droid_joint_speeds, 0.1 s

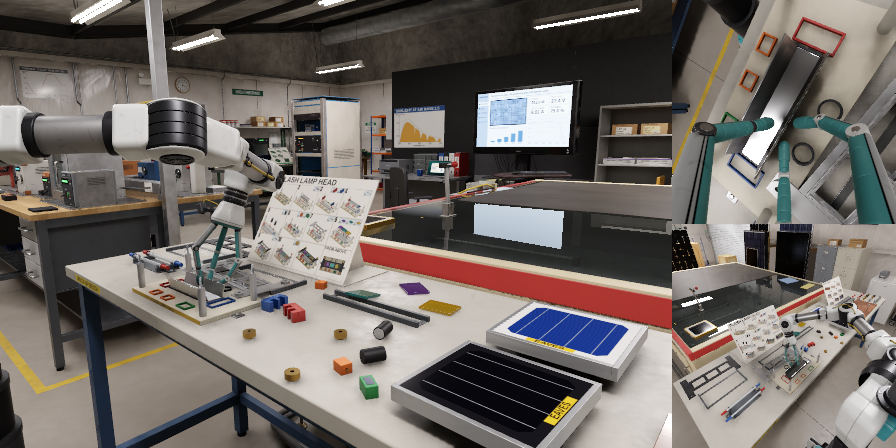R joints 95 36 -111 78 -69 89 -149, 492 -157 36, -38 1 -93, 92 13 -37, 30, tips 0 -21 199, 18 10 199, -19 11 199. Torso joints 379. Base. Camera 94 -1220 374, 59 79 -18, 80 -60 -2

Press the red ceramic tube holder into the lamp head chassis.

[0.16, -0.03, 0.01, -0.34, -0.02, 0.20, 0.03, 0.76, 0.000, -0.050, 0.000, 0.040, 0.030, 0.000, -0.050, 0.030, 0.000, 0.000, 0.000, 0.000, 0.00]
